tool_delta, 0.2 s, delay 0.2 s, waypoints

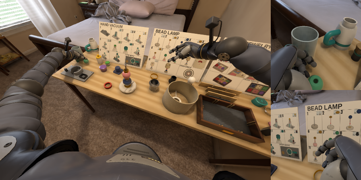R 186 265 431, -73 64 23, 30 0 95, 43, tips 15 7 125, 15 87 126, 6 44 74, -10 40 66, -21 39 59. L -445 440 701, 50 72 48, 69 -1 -72, 39, tips 15 -10 124, 15 -84 126, 6 -44 74, -10 -40 65, -21 -38 59. Base. Camera 508, 0 79 61, 100 0 0

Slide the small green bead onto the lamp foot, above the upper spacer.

R500500500499500501499t500500500i500500500m500500499r500500500l500500500 L494491505504500498501t500500500i500500500m500500500r500500500l501500499 B499500500
